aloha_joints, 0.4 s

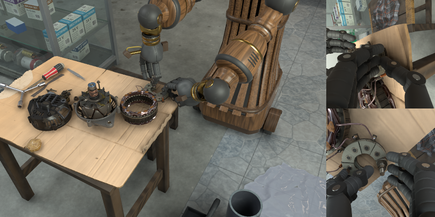R joints 8 -6 93 -7 -102 129, 494 -196 552, 0 0 -100, -63 -77 0, 22, tips 0 -21 145, 23 18 146, 0 19 146, -23 18 146. L joints 36 -14 26 45 -81 -117, 513 -112 526, -30 -79 -54, 20 50 -84, 0, tips 0 7 144, 23 -4 146, 0 -7 147, -23 -8 148. Torso joints 582. Camera 1271 288 1242, -64 -37 -68, -48 88 -2
[0.633, -0.245, 0.447, 0.787, -1.410, -2.038, 0.00, 0.000, 0.007, 0.144, 0.023, -0.004, 0.146, 0.000, -0.007, 0.147, -0.023, -0.008, 0.148, 0.145, -0.113, 1.629, -0.116, -1.772, 2.250, 0.18, 0.000, -0.021, 0.145, 0.023, 0.018, 0.146, 0.000, 0.019, 0.146, -0.023, 0.018, 0.146, 0.582]

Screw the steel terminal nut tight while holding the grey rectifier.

[0.636, -0.245, 0.439, 0.786, -1.406, -2.038, 0.00, 0.000, 0.005, 0.144, 0.023, -0.004, 0.146, 0.000, -0.003, 0.146, -0.023, -0.004, 0.146, 0.141, -0.114, 1.632, -0.116, -1.771, 1.444, 0.18, 0.000, -0.021, 0.145, 0.023, 0.018, 0.146, 0.000, 0.020, 0.146, -0.023, 0.019, 0.146, 0.582]
